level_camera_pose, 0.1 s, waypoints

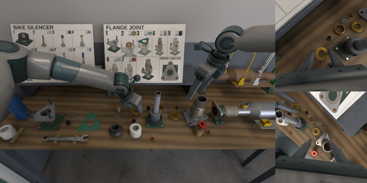R 269 405 477, -10 98 14, 81 0 58, 80. L -11 555 519, 23 91 33, 82 0 -58, 57. Base. Head 0 40. Camera 594, 0 64 77, 100 0 0
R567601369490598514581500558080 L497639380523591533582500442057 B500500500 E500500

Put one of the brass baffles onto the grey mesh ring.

L498630379524591533582500442047 B500501500
